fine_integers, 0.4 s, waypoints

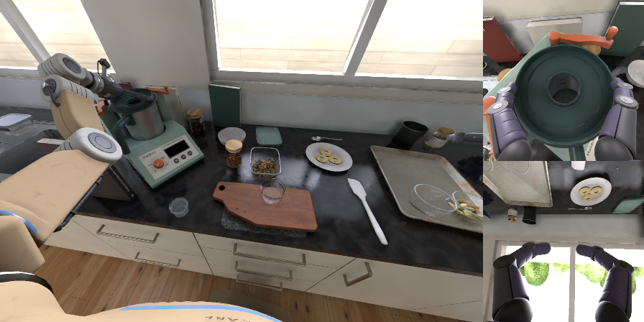R 507 -402 345, 82 0 -58, 0 100 0, 36, tips 0 -27 130, 0 26 130. L 622 615 298, 79 9 -61, 10 -100 -2, 126, tips 0 82 141, 0 -83 141. Base. Head 14 43. Camera 97 20 561, 71 18 -69, 25 -97 0
50708,-40242,34469,-59,21836,17,3615,0,-2671,13023,0,2604,13036,62230,61524,29803,-27645,-1180,-13557,12610,0,8233,14069,0,-8258,14072,0,0,0,2500,7520

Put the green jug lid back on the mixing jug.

50734,-40242,34454,-67,21840,1,3608,0,-2714,13001,0,2621,13111,62326,61439,29116,-27714,-1177,-13541,12610,0,6236,14787,0,-4903,15051,6,-18,-1,2473,7512
